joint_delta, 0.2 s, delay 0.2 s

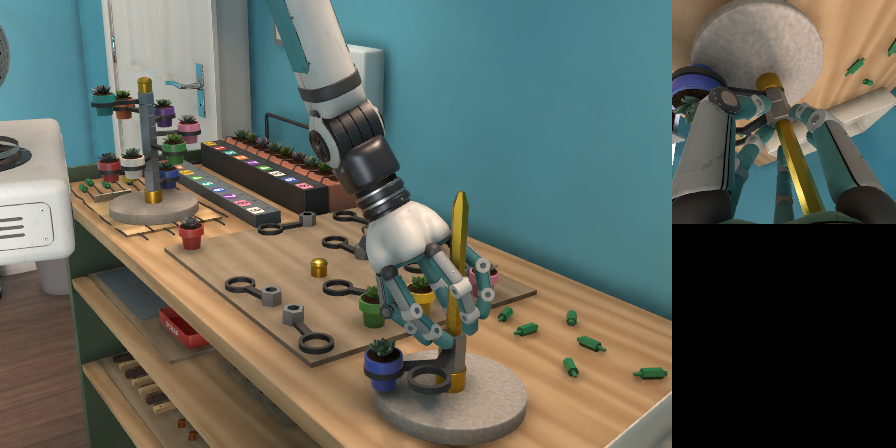R joints 5 35 125 -102 22 140, 565 -137 103, 37 -40 -84, 57 -61 55, 57, tips 0 -36 146, 22 -5 153, 21 30 146, -21 29 146, -21 -5 152. Torso joints 804. Camera 160 -844 504, 33 89 -33, 94 -35 0

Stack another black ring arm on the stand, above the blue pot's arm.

R480452537551504463508t500496500i502498495m503504500r498502500l498498495
